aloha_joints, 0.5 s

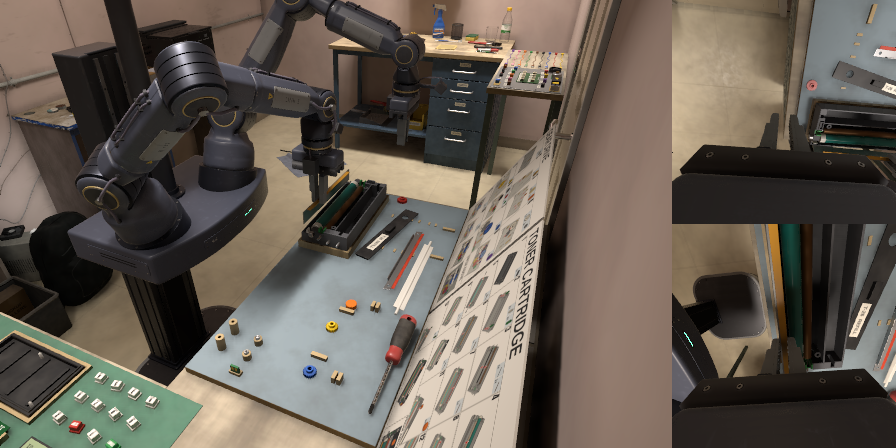R joints -16 52 40 95 -49 70 -12, 386 72 107, 0 -3 -100, 100 -1 0, 10. L joints 15 27 7 82 -24 70 -1, 502 345 166, 0 -1 -100, 1 -100 1, 14. Torso joints 517. Base. Camera 818 -738 636, -36 75 -55, 91 42 -2
[0.258, 0.467, 0.115, 1.431, -0.420, 1.222, -0.009, 0.13, -0.275, 0.915, 0.696, 1.657, -0.856, 1.220, -0.218, 0.09, 0.517, 0.000, 0.000, 0.000]

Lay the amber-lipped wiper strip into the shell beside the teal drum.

[0.258, 0.467, 0.115, 1.431, -0.420, 1.222, -0.009, 0.13, -0.266, 0.921, 0.690, 1.661, -0.865, 1.210, -0.231, 0.00, 0.517, 0.000, 0.000, 0.000]
